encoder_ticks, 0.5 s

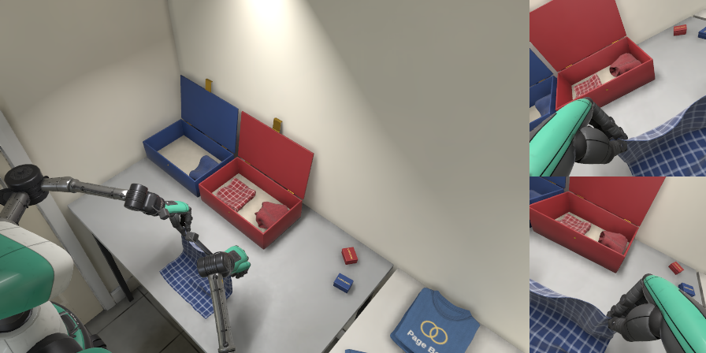R joints 54 40 -45 114 45 -84 58, 521 -90 137, -9 26 -96, 100 0 -10, 0, tips 15 41 125, 22 48 125, 4 48 126, -12 47 122, -28 49 109. L joints 89 53 -85 114 60 -64 71, 521 103 139, -8 -24 -97, -100 1 8, 0, tips 15 -42 125, 21 -52 126, 4 -51 126, -13 -47 122, -27 -49 110. Torso joints 227. Base. Camera 136 -615 1205, 50 47 -73, 68 -73 -1
2668,2499,1536,3341,2562,1093,2707,0,15,41,125,22,48,125,4,48,126,-12,47,122,-28,49,109,3060,2656,1084,3350,2732,1316,2853,0,15,-42,125,21,-52,126,4,-51,126,-13,-47,122,-27,-49,110,227,0,0,2048

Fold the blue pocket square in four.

2691,2435,1515,3177,2565,1143,2633,0,17,64,115,20,38,121,5,41,123,-12,48,122,-28,49,109,3030,2576,1079,3187,2766,1357,2773,0,17,-64,115,20,-39,121,5,-45,123,-13,-47,122,-27,-49,110,227,0,0,2048
